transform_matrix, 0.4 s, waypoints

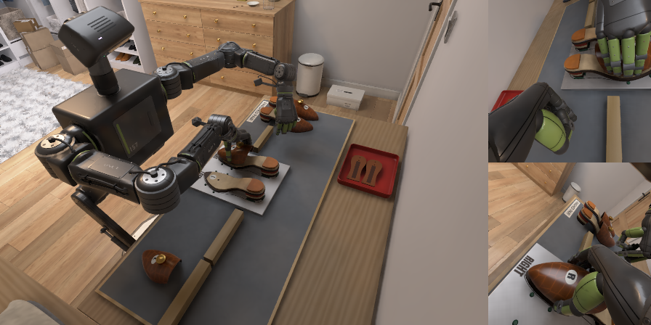R 321 201 73, -2 0 -100, -4 100 0, 73, tips 15 5 125, 21 93 128, 4 94 125, -13 94 121, -27 93 108. L 429 357 90, -14 1 -99, -57 82 9, 0, tips 21 -44 81, 17 -48 125, 6 -43 74, -10 -40 67, -22 -39 60. Base. Camera 757 -474 775, -37 62 -69, 88 47 -5
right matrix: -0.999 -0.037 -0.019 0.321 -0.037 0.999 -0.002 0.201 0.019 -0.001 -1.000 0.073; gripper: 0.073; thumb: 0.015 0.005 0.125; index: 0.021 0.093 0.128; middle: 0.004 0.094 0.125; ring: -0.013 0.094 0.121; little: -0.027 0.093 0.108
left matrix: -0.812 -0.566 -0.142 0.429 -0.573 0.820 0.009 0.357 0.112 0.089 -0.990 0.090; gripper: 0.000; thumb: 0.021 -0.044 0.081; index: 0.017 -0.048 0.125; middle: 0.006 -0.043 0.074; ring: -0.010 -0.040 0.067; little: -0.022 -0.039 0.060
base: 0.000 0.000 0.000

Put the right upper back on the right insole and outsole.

right matrix: -0.999 -0.037 -0.017 0.320 -0.037 0.999 0.002 0.200 0.017 0.003 -1.000 0.064; gripper: 0.058; thumb: 0.014 0.031 0.123; index: 0.020 0.087 0.128; middle: 0.005 0.081 0.124; ring: -0.012 0.087 0.122
left matrix: -0.812 -0.566 -0.142 0.429 -0.573 0.820 0.009 0.356 0.111 0.089 -0.990 0.090; middle: 0.006 -0.044 0.075; little: -0.022 -0.038 0.060
base: 0.000 0.000 0.001
